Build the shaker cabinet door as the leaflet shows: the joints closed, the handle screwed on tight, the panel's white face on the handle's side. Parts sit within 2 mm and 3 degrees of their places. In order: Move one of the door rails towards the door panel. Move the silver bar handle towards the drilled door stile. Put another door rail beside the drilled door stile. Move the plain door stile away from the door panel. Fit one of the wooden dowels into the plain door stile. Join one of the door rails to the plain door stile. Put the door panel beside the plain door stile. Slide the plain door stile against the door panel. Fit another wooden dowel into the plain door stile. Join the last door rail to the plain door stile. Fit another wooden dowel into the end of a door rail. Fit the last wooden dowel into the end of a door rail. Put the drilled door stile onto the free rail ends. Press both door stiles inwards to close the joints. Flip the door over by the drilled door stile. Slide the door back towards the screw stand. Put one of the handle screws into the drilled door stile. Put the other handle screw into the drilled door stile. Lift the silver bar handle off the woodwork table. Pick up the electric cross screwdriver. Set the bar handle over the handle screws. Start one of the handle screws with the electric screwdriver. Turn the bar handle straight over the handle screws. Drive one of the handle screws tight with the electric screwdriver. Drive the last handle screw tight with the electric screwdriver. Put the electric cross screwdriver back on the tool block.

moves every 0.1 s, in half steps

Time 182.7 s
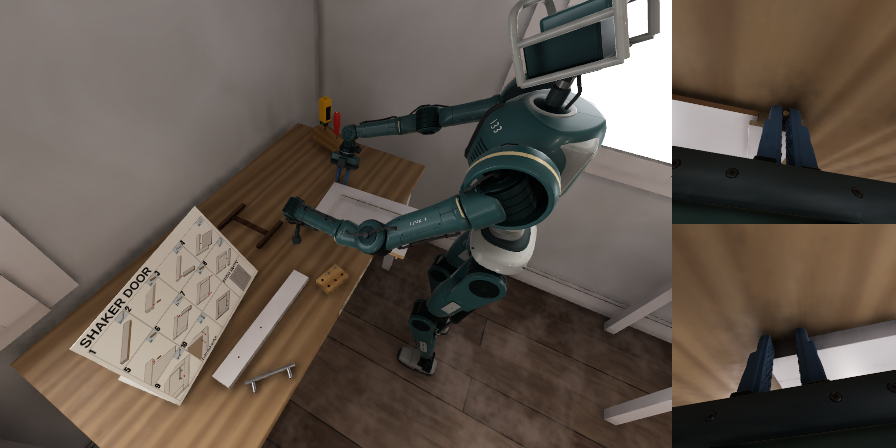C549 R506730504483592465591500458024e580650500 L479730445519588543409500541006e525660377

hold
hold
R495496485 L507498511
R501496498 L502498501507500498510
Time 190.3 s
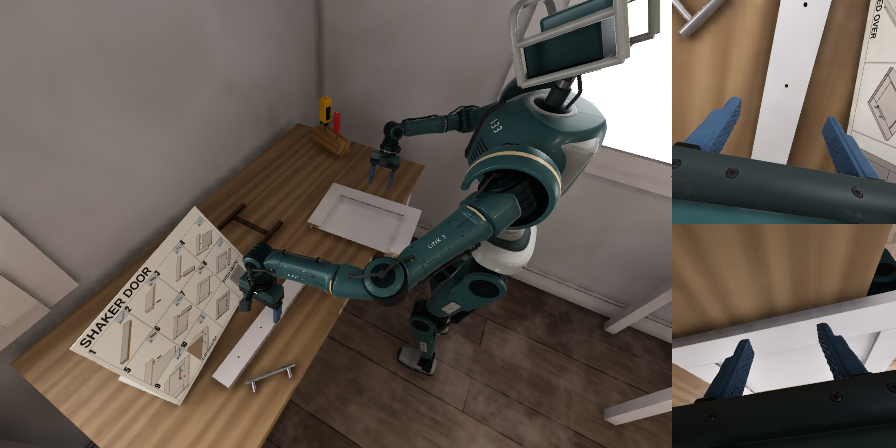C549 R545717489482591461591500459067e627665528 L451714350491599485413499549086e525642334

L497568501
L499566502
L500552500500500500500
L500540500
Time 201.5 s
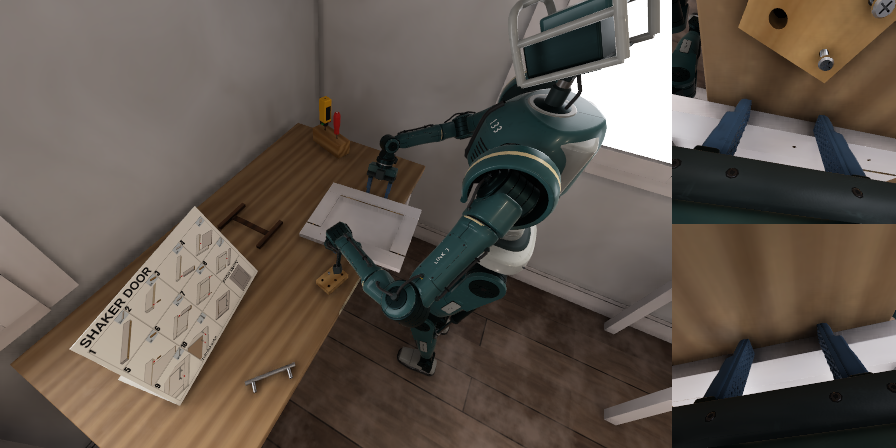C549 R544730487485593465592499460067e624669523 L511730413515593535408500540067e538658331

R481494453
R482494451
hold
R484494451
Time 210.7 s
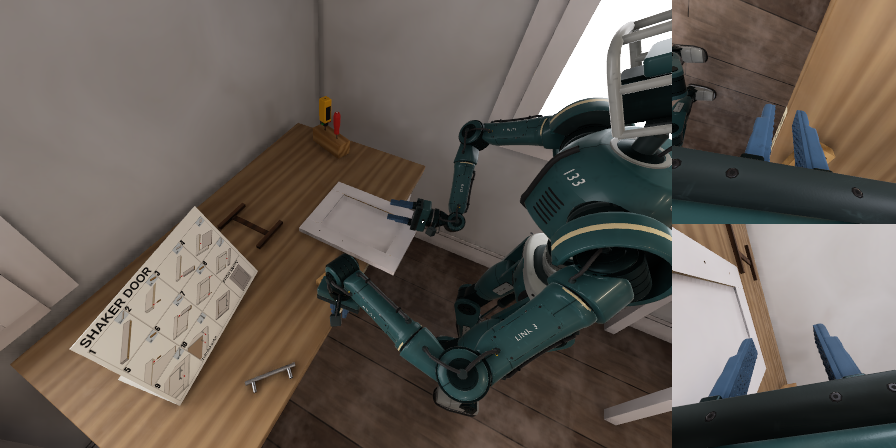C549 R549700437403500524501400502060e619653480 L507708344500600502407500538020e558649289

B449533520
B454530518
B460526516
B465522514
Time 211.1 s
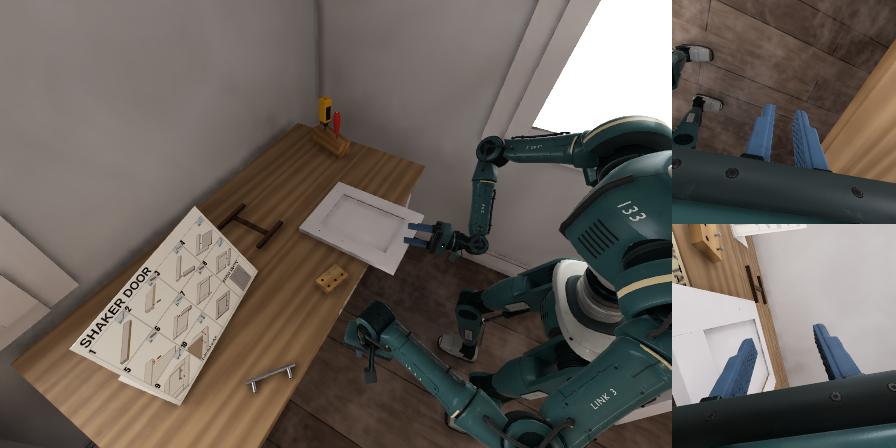C549 R559700412402500519500400502060e627653458 L522708317500600502405500533020e576649265

B473518511
B482512507
B491506504
hold
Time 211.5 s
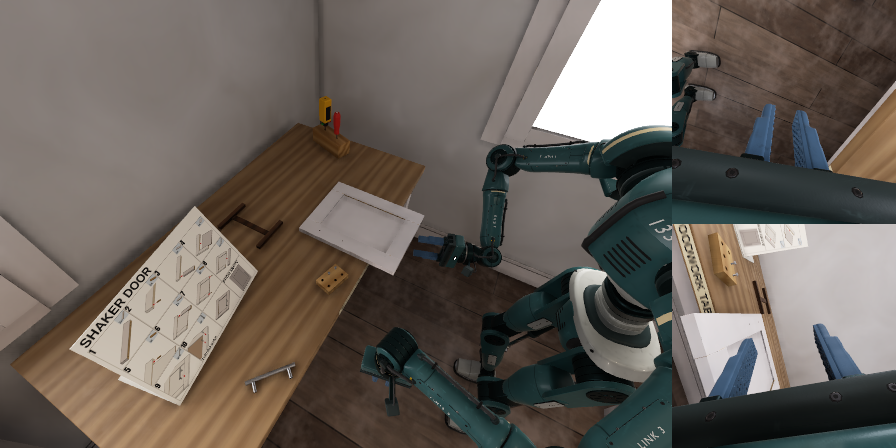C549 R564700401401500517500400502060e630653449 L529708305500600502405500530020e585649255

hold
hold
hold
R500504500
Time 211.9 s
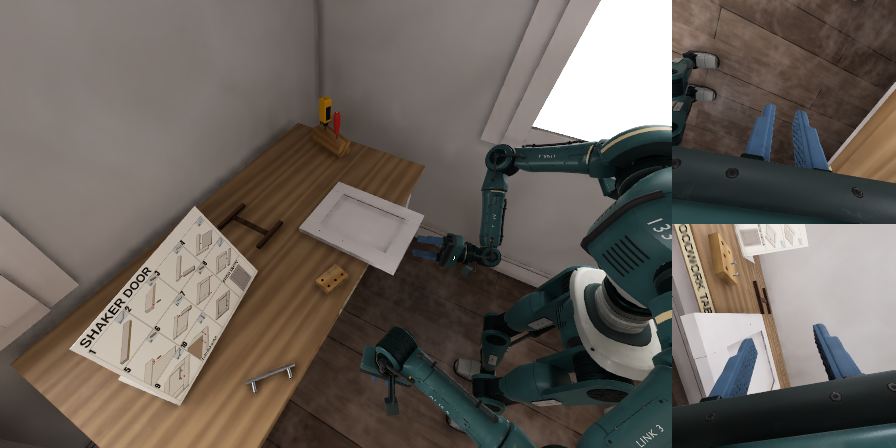C549 R564700401401500516500400502060e630653450 L529708306500600502405500530020e585649255

R500532500
R498564499
R499580497503500499500
R499578497
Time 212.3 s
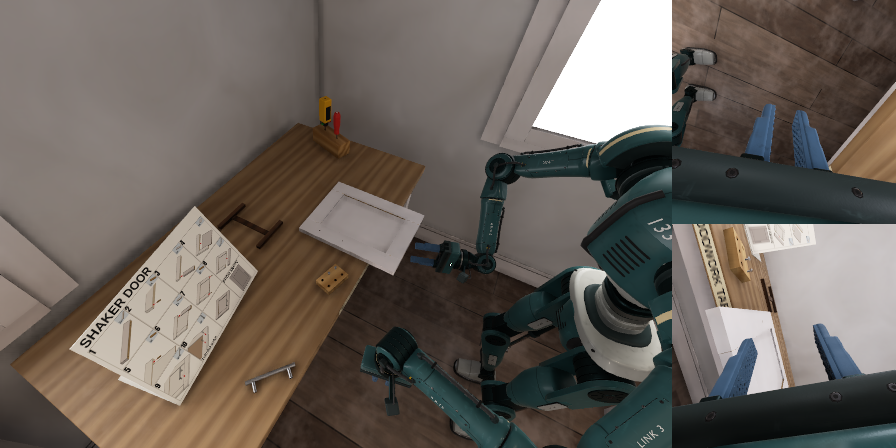C549 R564711401401500517500400501060e631659445 L529708306500600502405500530020e585649255

R500578500e518548464
R500576500503500499500e524548464
R500560500
R499542497
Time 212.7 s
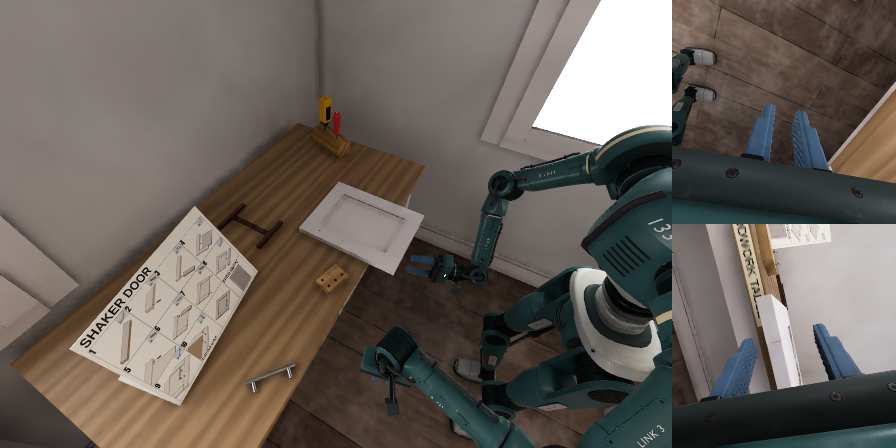C549 R564727401401500517500400500060e635669437 L529708306500600502405500530020e585649255

R498520499
hold
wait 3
R499500502
hold
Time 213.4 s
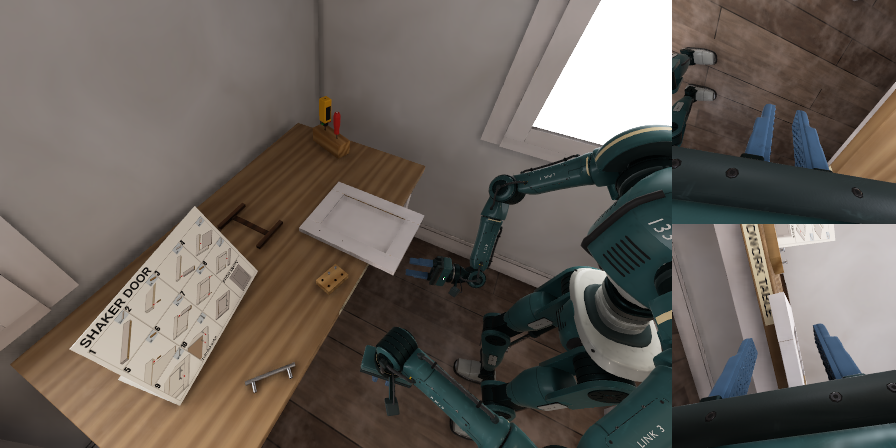C549 R563729401401500517500400500060e635670435 L529708306500600502405500530020e585649255

hold
hold
R477500504500500500484
R456500509
R445500509
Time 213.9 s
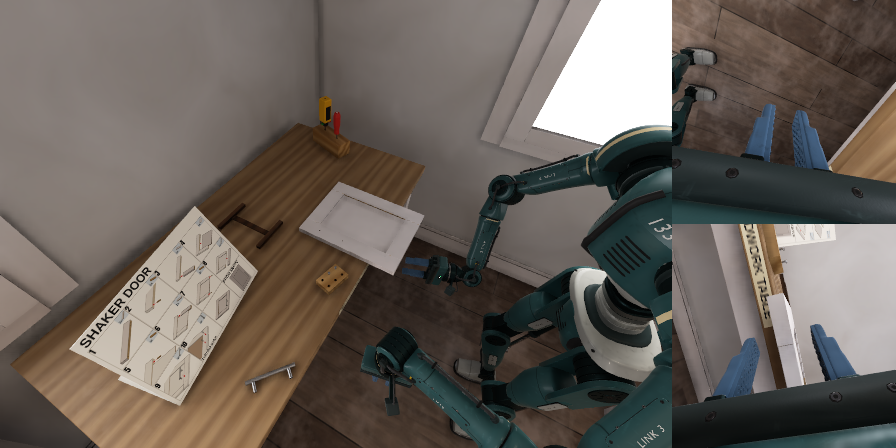C549 R559729402401500517500400500050e634670434 L529708306500600502405500530020e585649255

R448502508
R447502510500498500500
R450502509
R461502507
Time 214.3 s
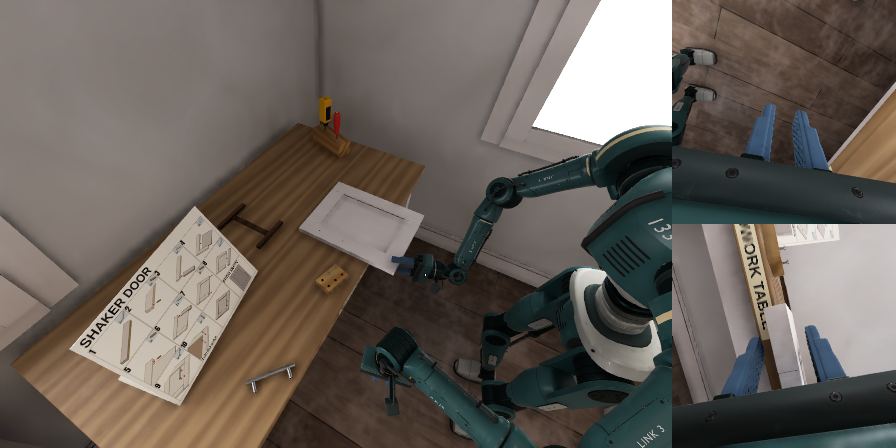C549 R548730404401500516500400500044e631669430 L529708306500600502405500530020e585649255

R475500504
R489500502
R496500500
hold
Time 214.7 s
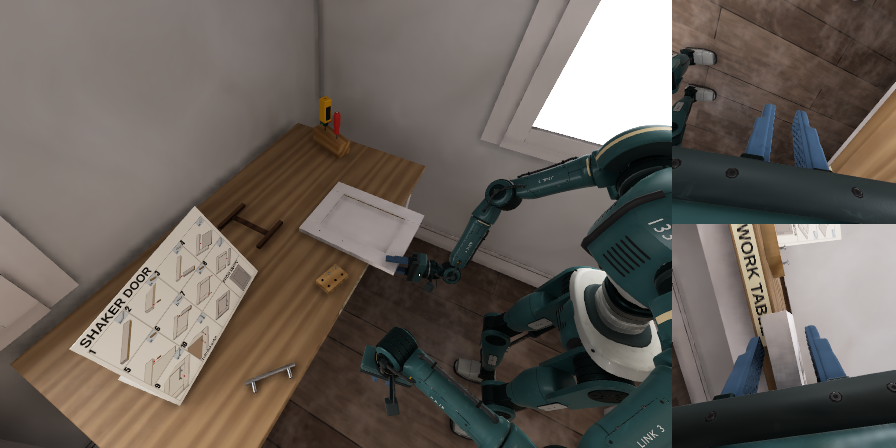C549 R544730405401500516500400500044e630669428 L529708306500600502405500530020e585649255

hold
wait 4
R500502500
hold
R501500498
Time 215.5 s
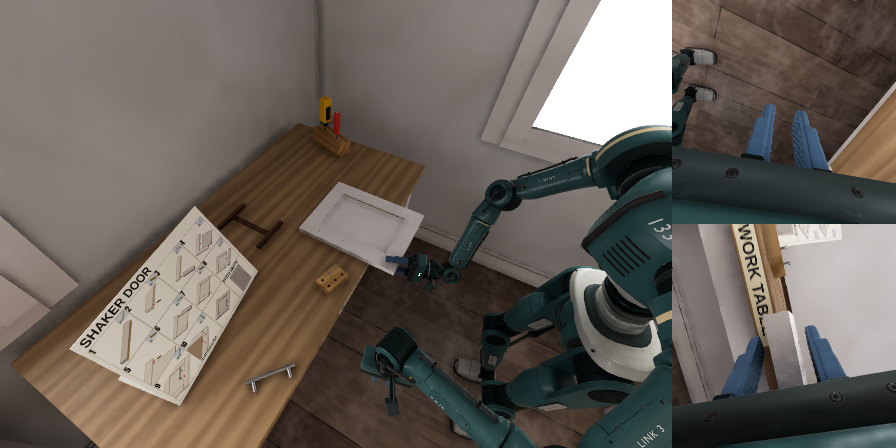C549 R544730405401500516500400500044e630670428 L529708306500600502405500530020e585649255

hold
R500500500500500500460
R500500500500500500460
R500500500500500500461
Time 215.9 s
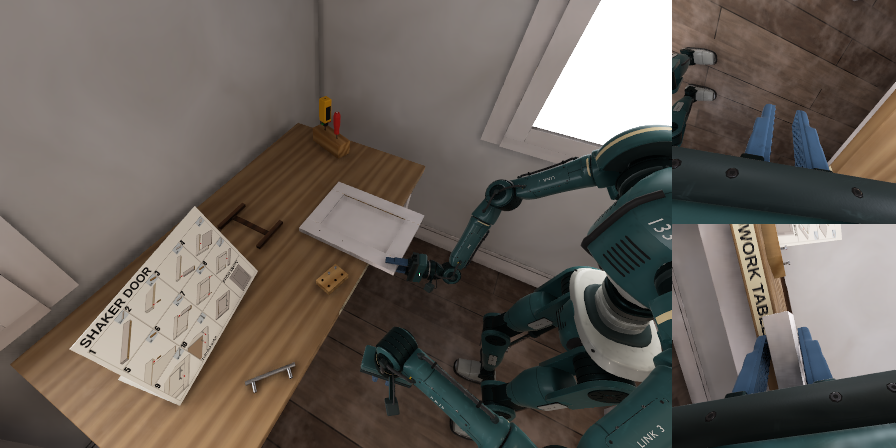C549 R544730404401500516500400500025e630669428 L529708306500600502405500530020e585649255

hold
hold
hold
hold
hold
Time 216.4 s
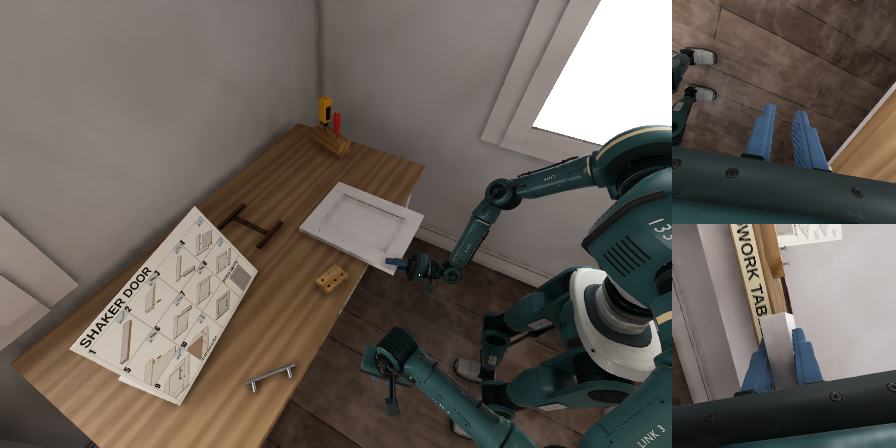C549 R544729404401501516500400500019e629669429 L529708306500600502405500530020e585649255

R501480503493500506500
R504456506483500511500
R502436507477500515500
R504430512477500515500e496472539
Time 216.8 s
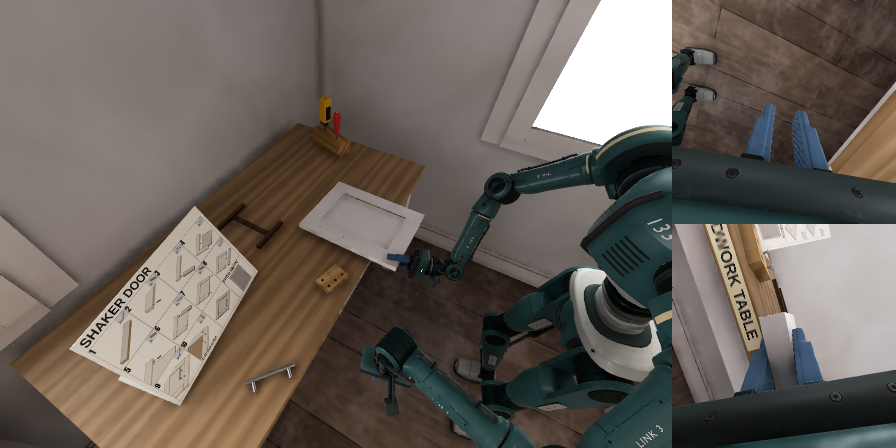C549 R545723405401497516504401509019e630666434 L529708306500600502405500530020e585649255

R506414517470502519500e499464549
R511396528462502522500e507460560
R518390537459502525500e516460566
R523390547458500527500e525460565
